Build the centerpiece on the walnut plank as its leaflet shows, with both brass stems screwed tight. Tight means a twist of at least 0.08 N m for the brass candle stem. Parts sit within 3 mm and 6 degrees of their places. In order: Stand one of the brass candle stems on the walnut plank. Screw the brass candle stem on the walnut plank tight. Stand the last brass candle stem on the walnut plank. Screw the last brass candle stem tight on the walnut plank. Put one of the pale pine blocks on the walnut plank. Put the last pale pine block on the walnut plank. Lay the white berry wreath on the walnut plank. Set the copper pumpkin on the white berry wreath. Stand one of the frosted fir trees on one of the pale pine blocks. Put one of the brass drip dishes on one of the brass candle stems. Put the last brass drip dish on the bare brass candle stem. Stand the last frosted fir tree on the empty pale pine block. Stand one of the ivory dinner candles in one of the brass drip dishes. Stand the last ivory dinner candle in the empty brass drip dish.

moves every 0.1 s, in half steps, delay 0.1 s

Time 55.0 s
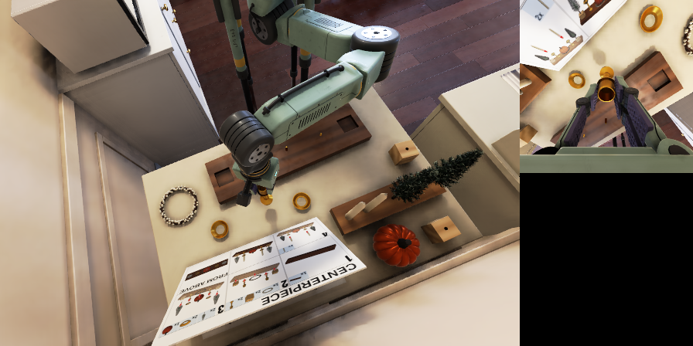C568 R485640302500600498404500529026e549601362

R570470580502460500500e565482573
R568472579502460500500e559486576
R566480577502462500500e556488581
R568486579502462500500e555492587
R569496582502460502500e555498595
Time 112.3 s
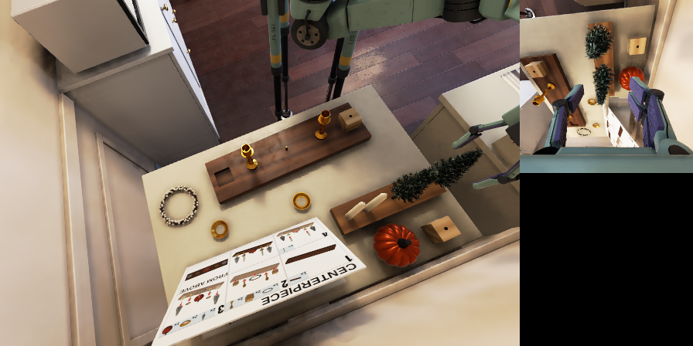C568 R589616293478597495529502404074e595591379

R528588434493490507500
R528598444493492507500e505556475
R525602452496492509500e504554479
R525604459496492509500e505558483
R521604463495492507500e505562485
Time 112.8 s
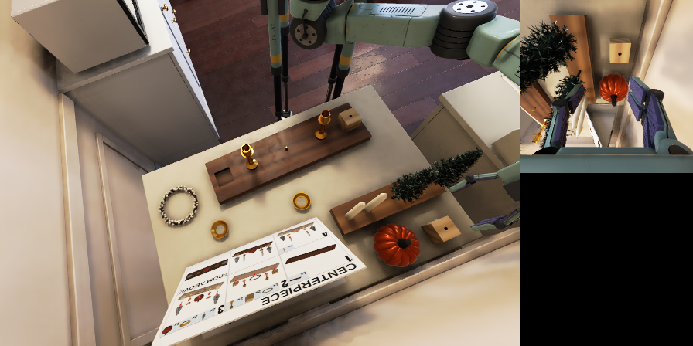C568 R596640279470595489536501407074e595606371

R519598470e502554489
R514584477e498542492
R510564486e499530496
R505542493
R504520497
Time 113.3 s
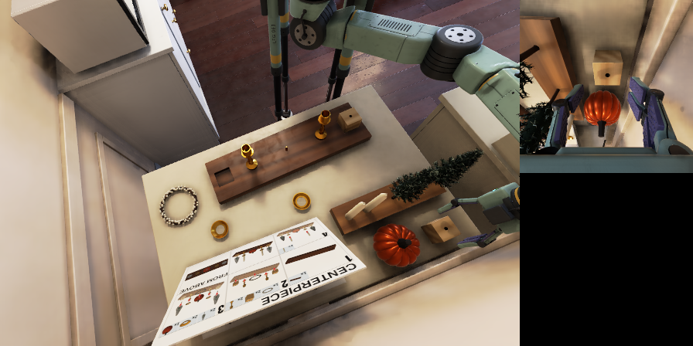C568 R599660274468594487538500408074e595616368

R502510498
hold
hold
R500500500
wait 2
Re500484502
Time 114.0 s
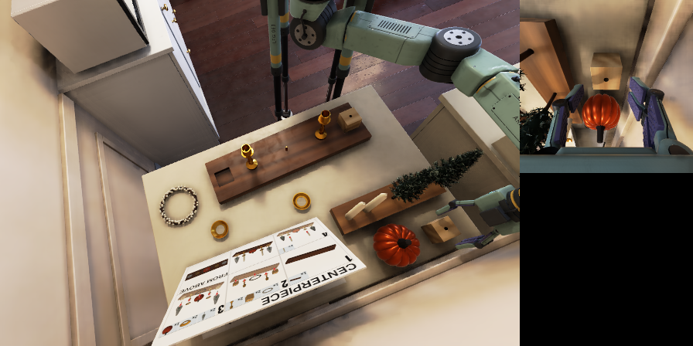C568 R600661273469594487538500408074e595616368

Re497460507
Re495452505
Re491452504
Re488454500
Re485456499
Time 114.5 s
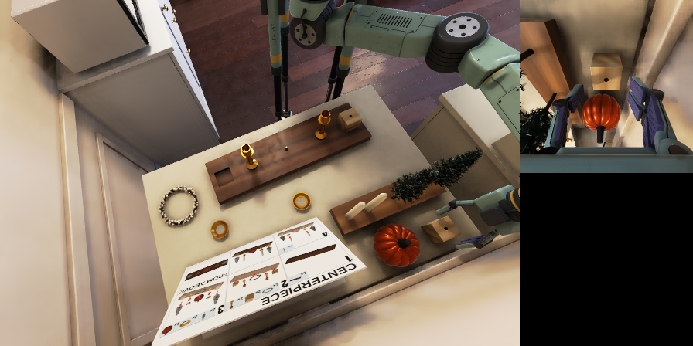C568 R599661273469594487538500408074e594605368

Re485460495
Re482462493
Re478460494
Re478464492
Re476466490
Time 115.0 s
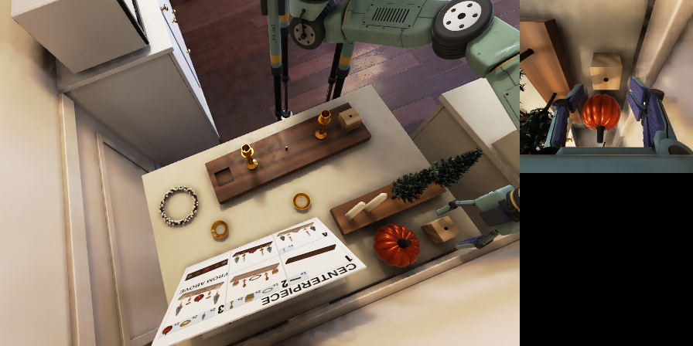C568 R600661273469594487538500408074e589595366

Re473468489
hold
hold
hold
R500514500
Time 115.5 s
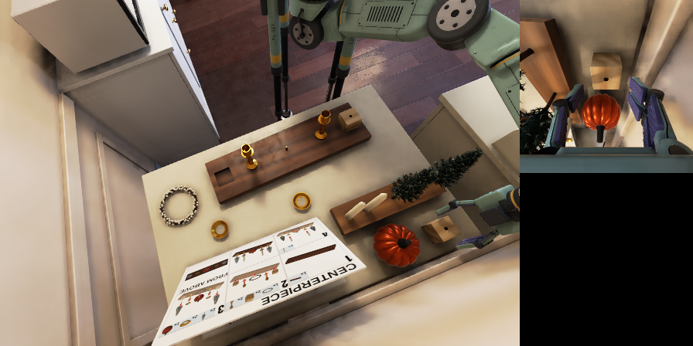C568 R600661273469594487538500408074e585591365

R500528500e513520504
R500542500e519532504
R500548500e519534504
R500542500e515530503
R500528500
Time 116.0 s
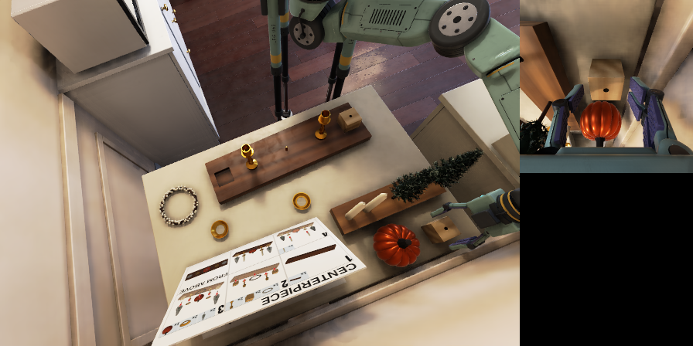C568 R600670273468594487538500408074e589598365

R500514500
hold
hold
R500500500500500500468
hold
hold
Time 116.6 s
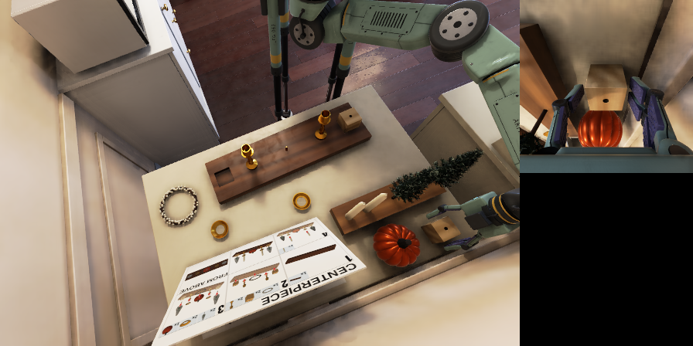C568 R599673273469594487538500408071e590599365

hold
hold
hold
hold
hold
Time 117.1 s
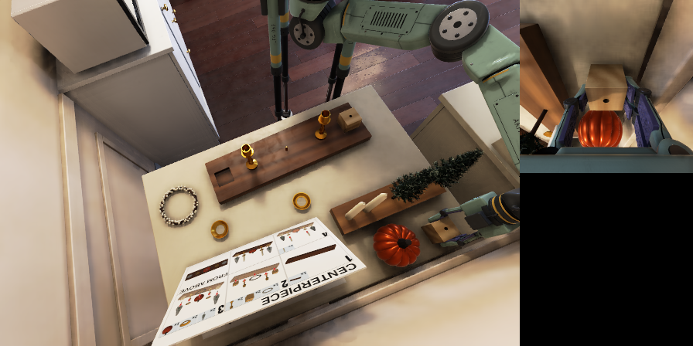C568 R599673273469594487538500408052e590599365

R500498500
R500484500e505502505
R500470500e508504509
R500462502e507502507
R500462500e503500506
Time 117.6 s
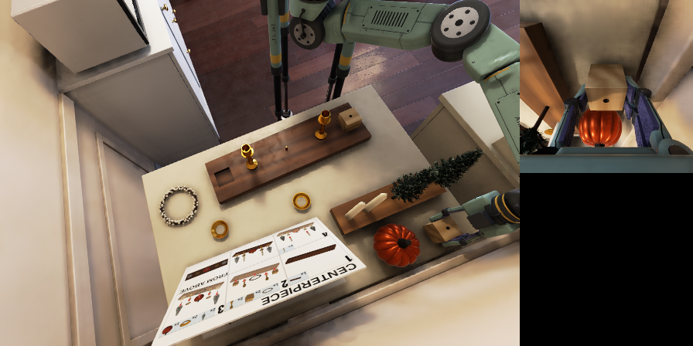C568 R600669273469594487538500408051e591600367

R500472500e503500504
R500486500e502504502
hold
hold
hold
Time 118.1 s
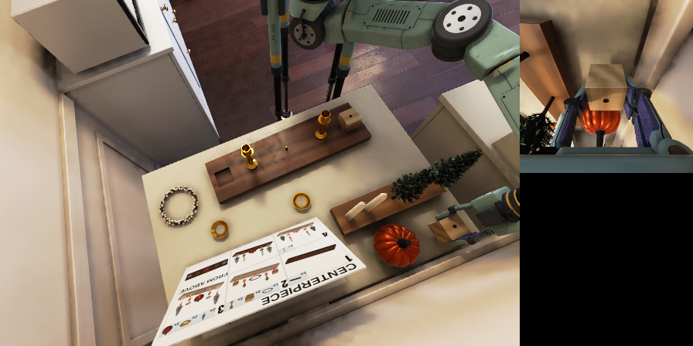C568 R600664273469594487538500408051e591600367

hold
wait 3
R492490500
R479474498e505500507
R461450497e506496511
R447432498500502502500e502490512
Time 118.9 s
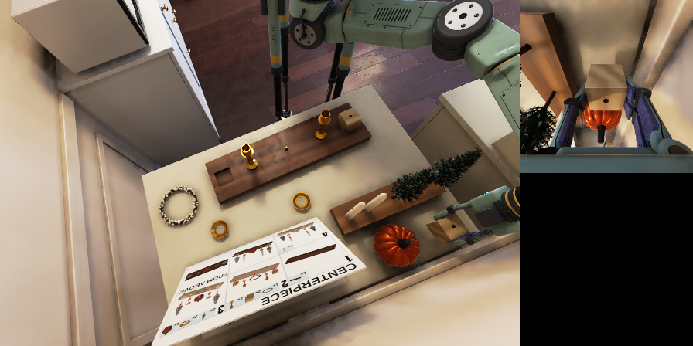C568 R595659273469594487538500408051e592599369

R431422499500512502500e493480503
R420416499500520500500e486480490
R416420498500528500500e480484479
R410422497500532502500e470480471
R408428497500534502500e463476466
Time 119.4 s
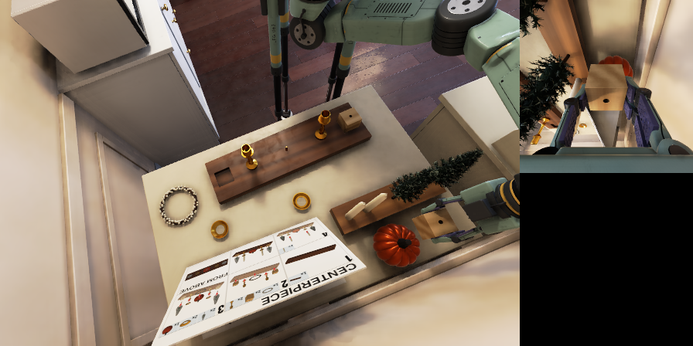C568 R575638273467594493520500402051e588594366

R404428498500536500500e456472464
R402432499500538500500e450472463
R400442499500536500500e450476461
R396458500500536500500e452486462
R389472505500538500500e455488466
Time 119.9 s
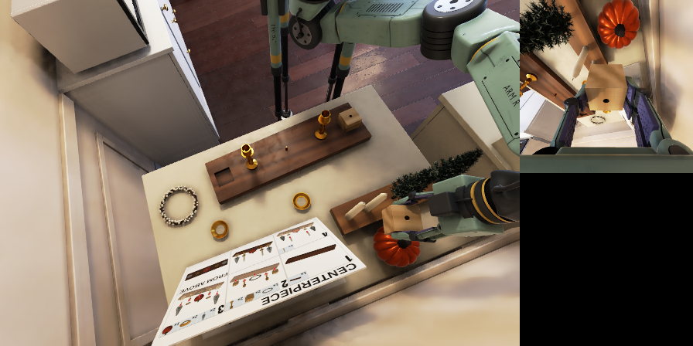C568 R548622272466594504487500401051e576588357

R391498515500538500500e467494476
R391516525500538502500e479500484
R393530535500536502500e491510487
R396536540500534502500e493510487
R400542544500534500500e491510487
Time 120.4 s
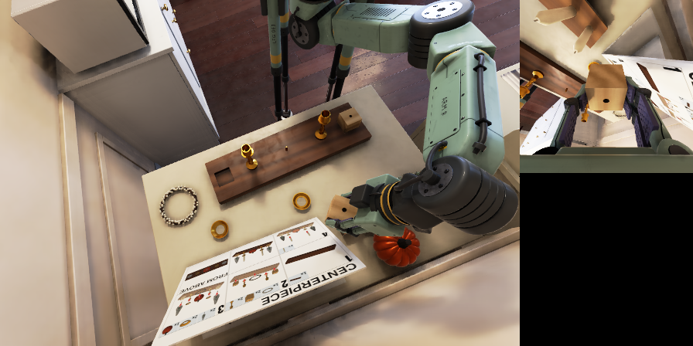C568 R520626279470594515455500411051e570588352

R403544547500534500500e487512484
R403542547500532502500e484514483
R404542549500532502500e480514479
R406542551500530500500e475514476
R404544551500532500500e468516473
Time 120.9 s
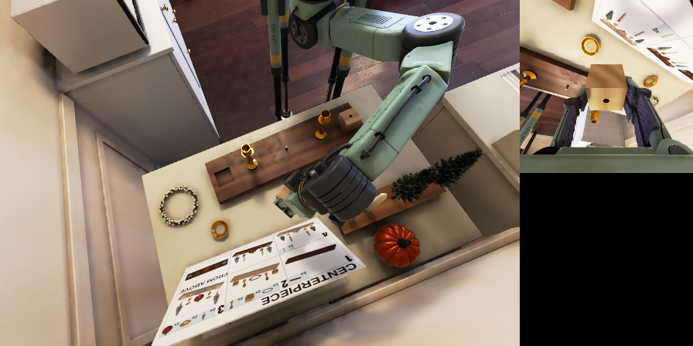C568 R494638292476594523430500428051e565591347

R404542551500532500500e462516471
R406542553500532502500e457518469
R408542552500530502500e451518469
R408544552500530500500e445520468
R404546553500528500500e439520469
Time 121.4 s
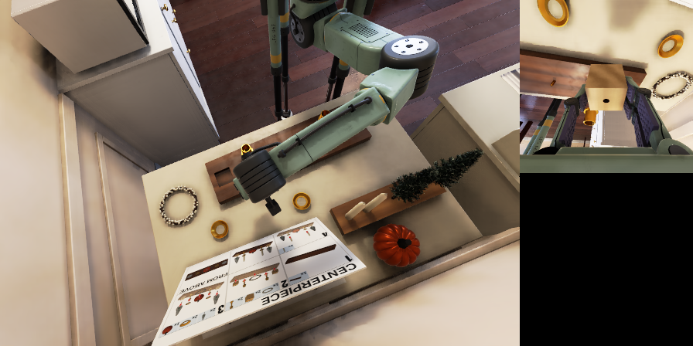C568 R469649306484594530412500452051e553596339

R410544552500524500500e440520473
R414544549500514502500e445520478
R425540543e454516482
R445532531e467512488
R467522519
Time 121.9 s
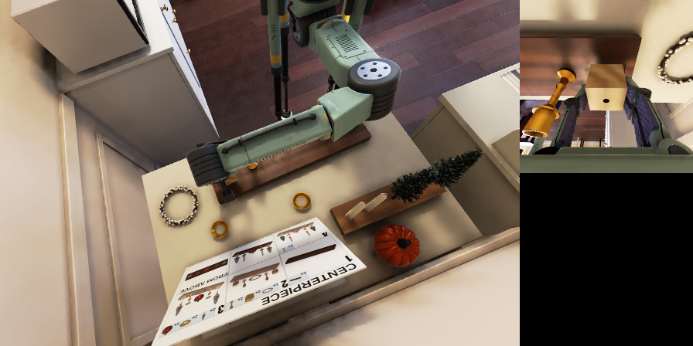C568 R448660318487594532408500462051e539600333

R485514509500500500500
R493508503
hold
hold
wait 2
R500506500
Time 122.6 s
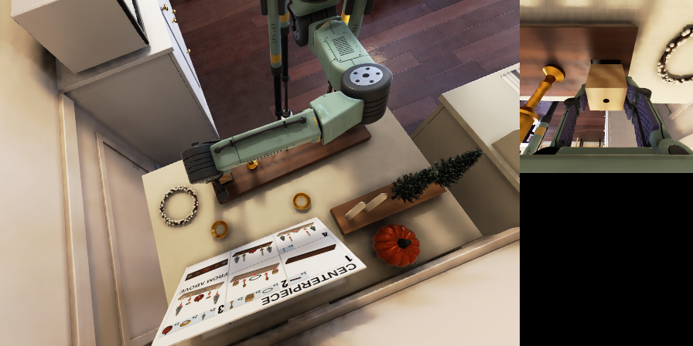C568 R446663319487594532408500462051e538602332

R502514500
R502518500
R500516500
R500512500
R500508500
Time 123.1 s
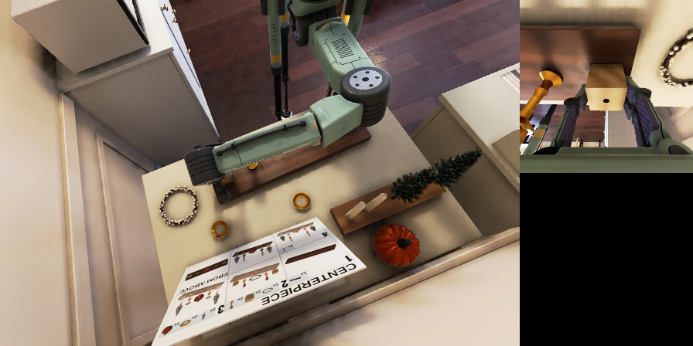C568 R446666319487594532408500462051e538604332

hold
hold
hold
R500506500
R500512500500500500515
R500512500500500500514
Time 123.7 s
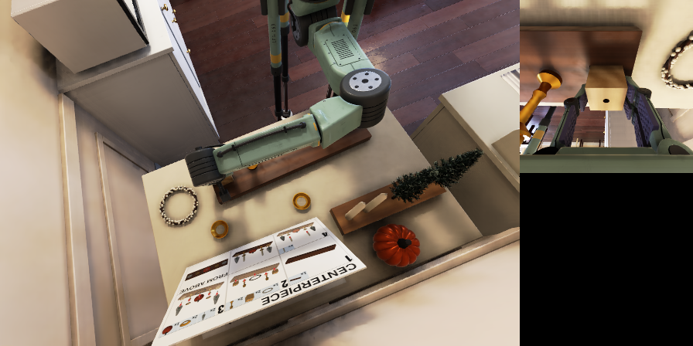C568 R446668319487594532408500462052e538605332

R500504500e500494502
hold
hold
hold
R500498500
R500488500
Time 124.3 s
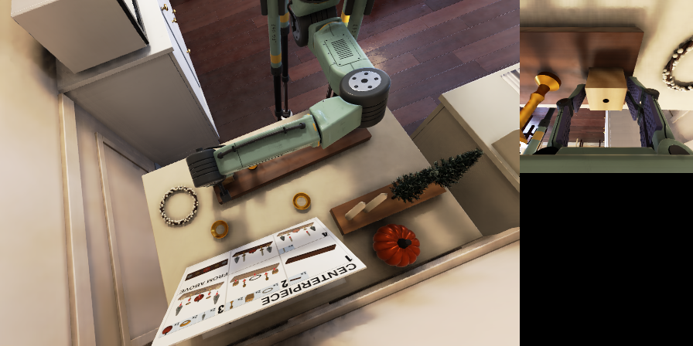C568 R446669319487594532408500462066e538604332

R500474500
R500456500
R496446499498496498476e495470507
R480446492493490495500e481458510
R459454486487482494500e464472503
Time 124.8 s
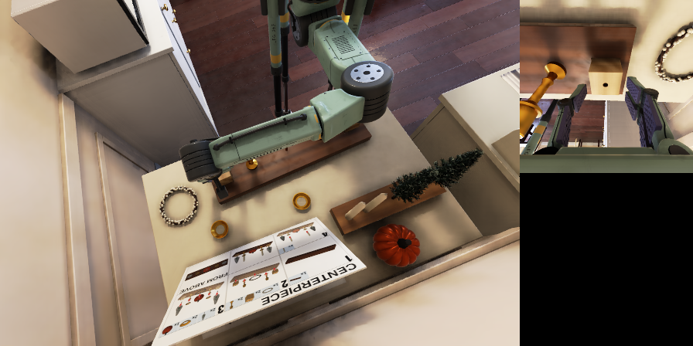C568 R444657318487595529409500459058e536598333

R434472474482476491500e438490496
R417494469480472490500e413494494
R410522468479472486500e398492499
R411544470479470486500e395498504
R431560479481474487500e418508506
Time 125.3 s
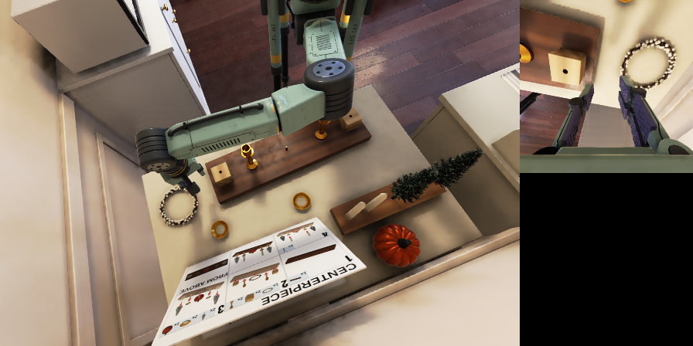C568 R424658311493599510421501438042e514596333

R450568485484476489500e434514505
R476554490488484492500
R489538496491490496500
R498522498495494497500
R500512500
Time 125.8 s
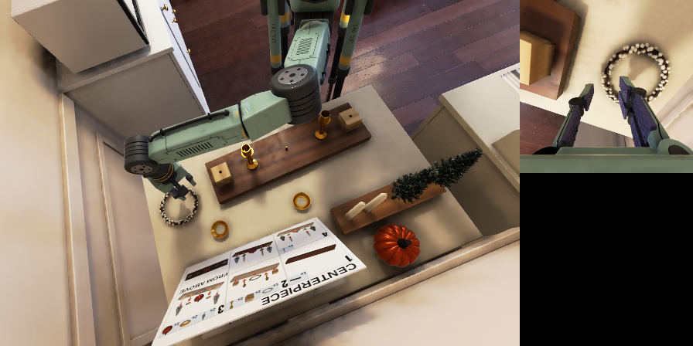C568 R417670309500600501431500428042e503599333

hold
hold
hold
R502508498498500500500
R502518498
R502526500
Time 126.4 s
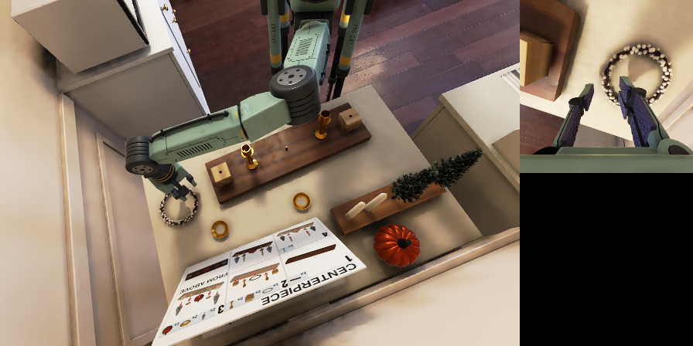C568 R417672308500600500431500428042e503600333

R502528500
R500526500
R500522500e498504500
hold
R500502500
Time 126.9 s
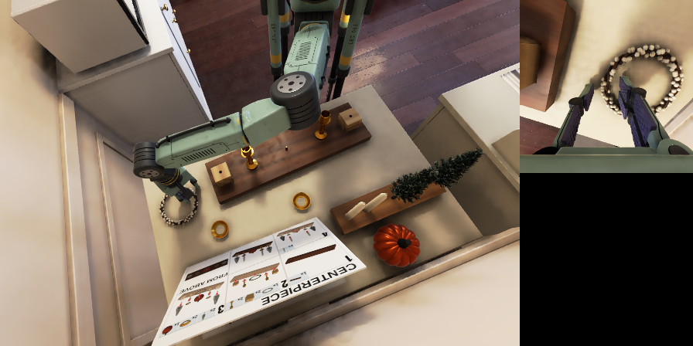C568 R417678308500600500431500428042e503602332

hold
R500500500500500500465
hold
hold
hold
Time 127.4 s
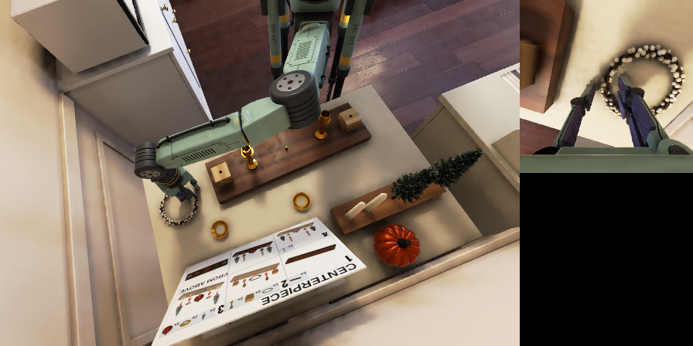C568 R417678308500600500431500428031e503602333

hold
hold
hold
hold
R500492500
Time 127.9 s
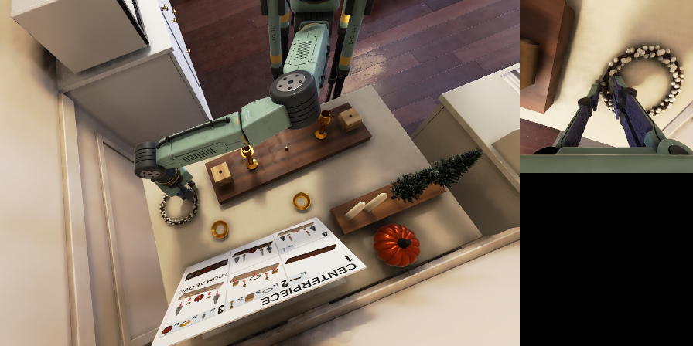C568 R417678308500600500431500428021e503602333

R500476500
R500462500
R500456500
R500462500
R500476500
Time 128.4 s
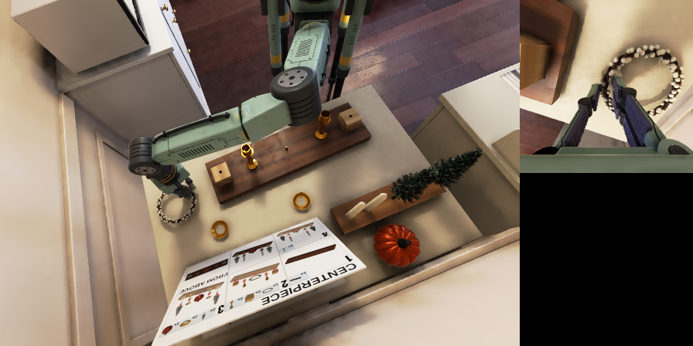C568 R417670308500600500431500428021e504599333

hold
R500498498
hold
R500500500
hold
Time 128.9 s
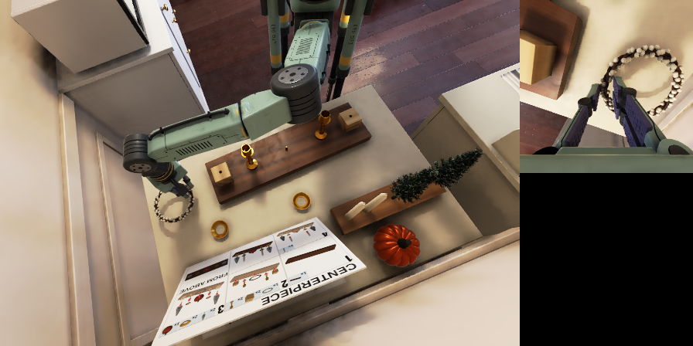C568 R417669308500600500431500428021e504599333

R503494504500498500500
R508484511500492500500e511480504
R519466523500484500500e527480501
R535444534500476500500e546492495
R552430539502470500500e564496494
R564426539502466500500e571494497
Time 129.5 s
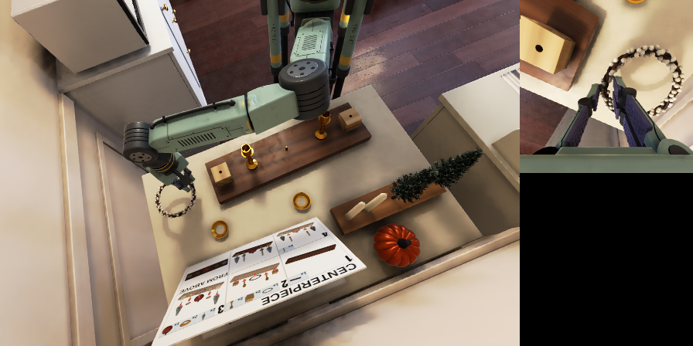C568 R423660314500600499442499419021e513595333

R574426537502464500500e576482504
R582430535502464500500e579482507
R588432536502464498500e583486510
R592434535502462498500
R593442537504462497500
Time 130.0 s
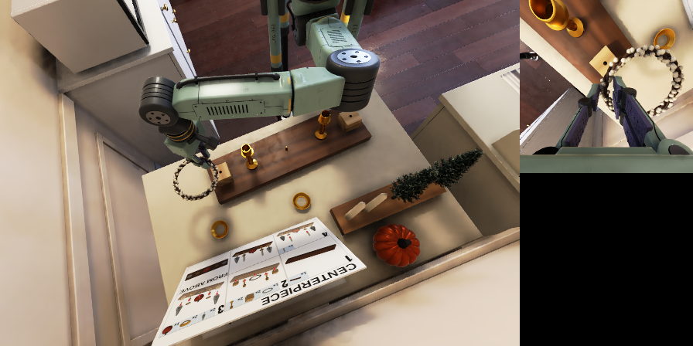C568 R443641324499600499471499404021e535591336

R595450539504462499500e588466536
R600460544502462500500e593474541
R601472548502462498500e592504533
R600488554502462498500e592516535
R596506557504460499500
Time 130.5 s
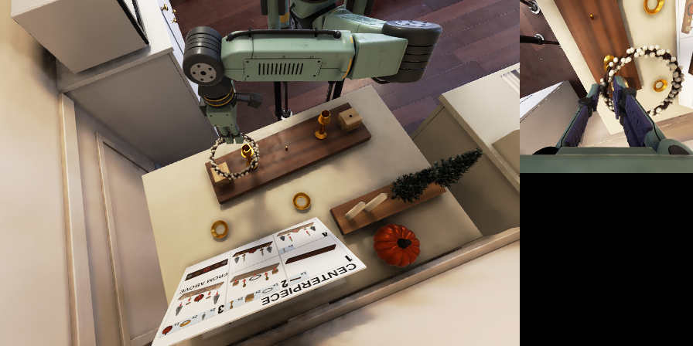C568 R469630335499600499505499400021e560588345

R589528558504460499500
R576548557502460498500
R557568550502460498500e561512543
R537586542504460499500e545512532
R522596530502468500500e530518517
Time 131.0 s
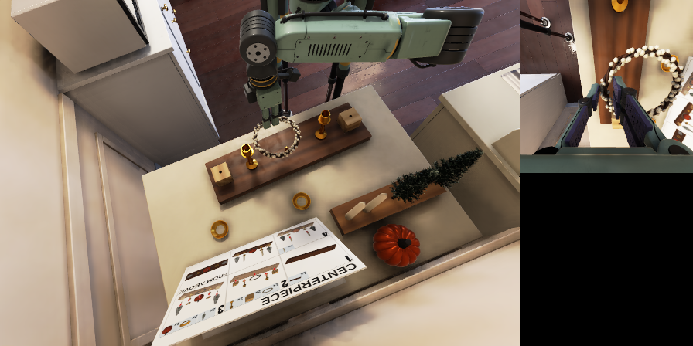C568 R488641349500600499541499409021e579591357

R512594518500480500500e515522503
R502576510e507524495
R499554506e502520491
R500532502e501510496
R500516500e502506498
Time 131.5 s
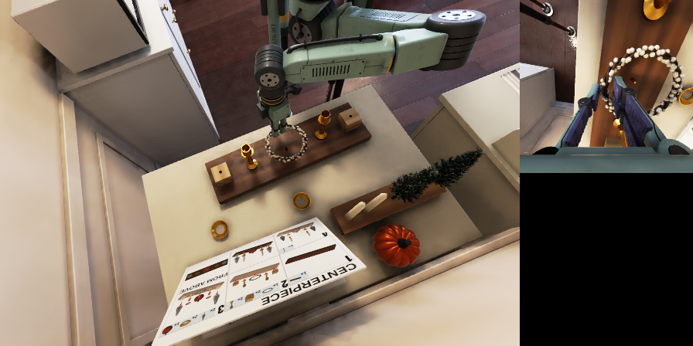C568 R490662353500600500552500414021e580596356

R500508500e500504498
hold
R500500500
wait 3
R500508500
R500516500
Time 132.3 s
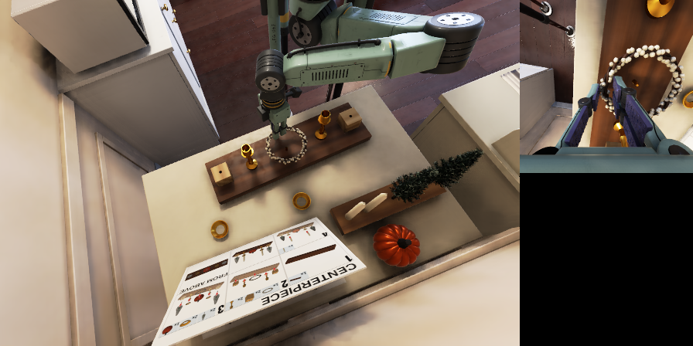C568 R490663353500600500552500414021e580597356

R500520500
R500520500
R500522500
R500524500
R500518500
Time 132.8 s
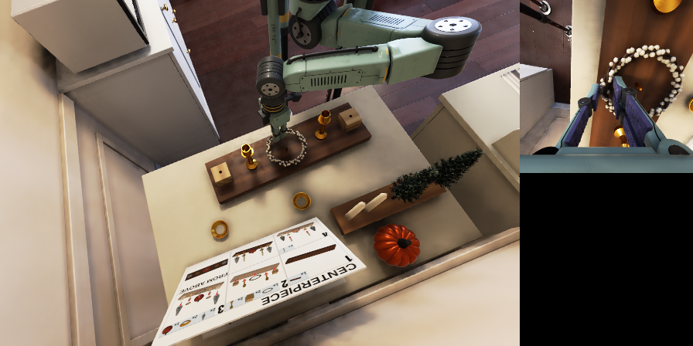C568 R490669353500600500552500414021e580599355

R500508500
R500502500
hold
hold
R500500500500498500515
hold
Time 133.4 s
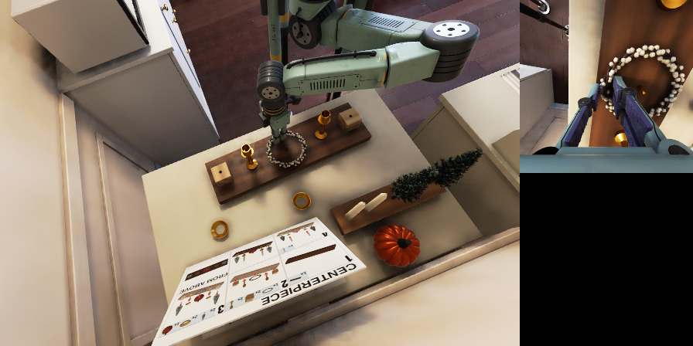C568 R490671353500600500552500414021e580600354

hold
hold
hold
hold
R500494500
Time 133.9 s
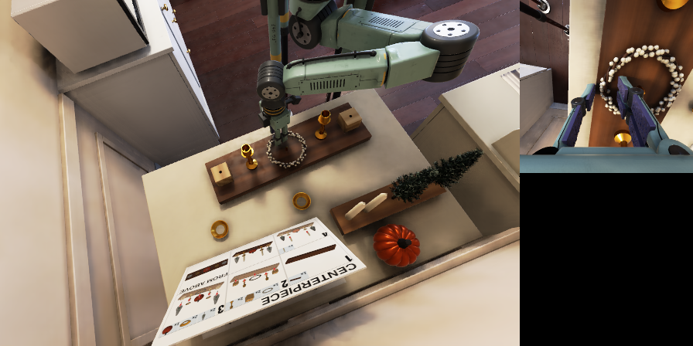C568 R490671353500600500552500415037e580600354

R500480500
R502462498e504480511
R504442491e507474517
R516428479502500500505e515478524
R531422457e522486530
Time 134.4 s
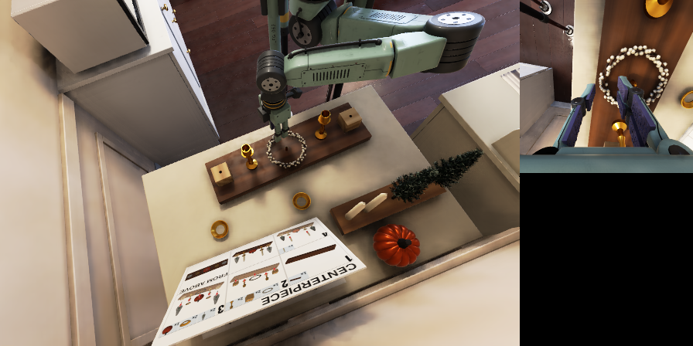C568 R492659351500600500552500415037e582595358

R542424441e529492533
R550428431e524496530
R555434426e523498526
R560438421e516498521
R562444421e511496516
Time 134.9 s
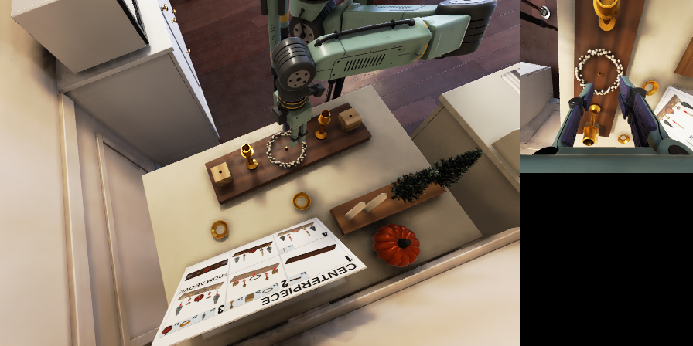C568 R505640333499600501552501415042e588594366

R562450421e506494511
R565452416
R566456418
R569462413
R567470416e492496491
